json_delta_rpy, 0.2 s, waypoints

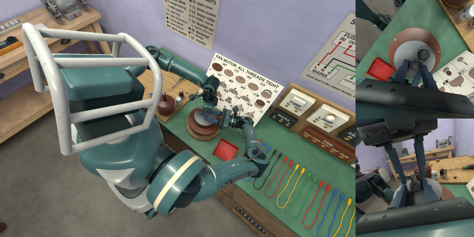R 455 -54 132, -39 92 -7, 92 39 -1, 40. L 452 -42 159, -1 0 -100, 84 54 -1, 36. Base. Camera -10 -288 928, 36 37 -85, 68 -74 -3

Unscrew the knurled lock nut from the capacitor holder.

{"right": {"position": {"x": 9.7, "y": -24.4, "z": 1.9}, "rotation": {"roll": 0.1, "pitch": 0.0, "yaw": -0.1}, "grip": 0.50}, "left": {"position": {"x": -0.2, "y": -1.1, "z": 0.3}, "rotation": {"roll": 0.2, "pitch": -0.3, "yaw": 0.1}}, "base": {"forward": -0.6, "left": -0.3, "turn_left": 0.0}}
